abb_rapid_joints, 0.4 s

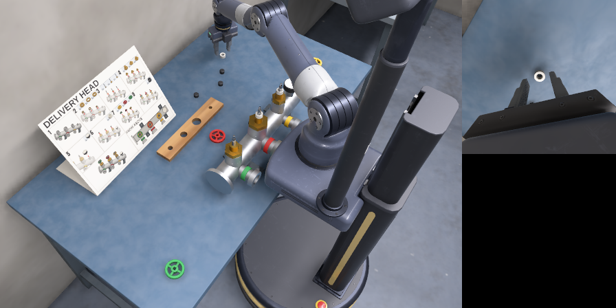R joints 26 83 27 0 67 0, 667 -294 838, 4 -2 -100, -43 -90 0, 44. Torso joints 578. Base. Camera -166 812 2026, 33 -48 -81, -81 -59 2
MoveAbsJ [25.8,83.3,26.9,-0.2,67.2,0.0], vmax, fine, tool0;
g_MoveTo 44.3;
Set_torso [578.4];
Set_base [0.0,0.0,0.0];

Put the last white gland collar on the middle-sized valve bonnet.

MoveAbsJ [25.8,85.6,26.0,-0.2,65.6,0.0], vmax, fine, tool0;
Set_base [0.1,-0.1,0.0];
